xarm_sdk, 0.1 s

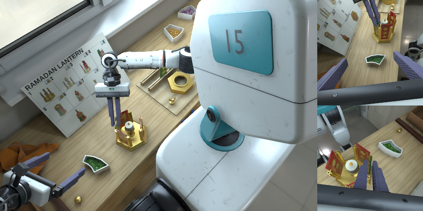R 438 91 139, -48 43 -76, 67 74 0, 12. L 384 330 243, 28 -61 -74, -91 -41 0, 128. Base. Camera 18 248 978, 37 -35 -86, -69 -72 0
right.set_servo_cartesian([437.9, 90.7, 138.7, 180.0, -40.2, 137.8])
right.set_gripper_position(80)
left.set_servo_cartesian([384.5, 329.9, 243.1, -180.0, -42.1, -65.5])
left.set_gripper_position(850)
base.move(0.0, 0.0, 0.0)

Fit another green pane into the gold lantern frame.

right.set_servo_cartesian([439.4, 85.0, 176.7, 180.0, -40.2, 137.3])
left.set_servo_cartesian([384.3, 329.9, 243.2, -180.0, -42.1, -65.6])
base.move(-0.3, 0.1, 0.0)
